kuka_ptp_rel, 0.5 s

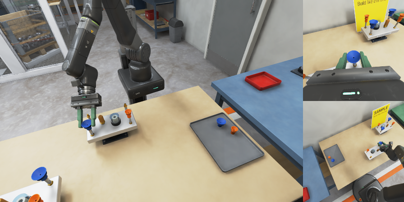R joints 55 34 99 96 32 60, 468 -370 1008, 81 -25 -53, -29 -96 0, 39. Torso joints 489. Base. Camera 960 -266 1479, -71 25 -66, 39 92 -6

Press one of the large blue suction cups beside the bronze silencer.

PTP_REL {A1 0.19, A2 0.20, A3 0.07, A4 0.13, A5 0.34, A6 -0.03}
GRIP(58.2)
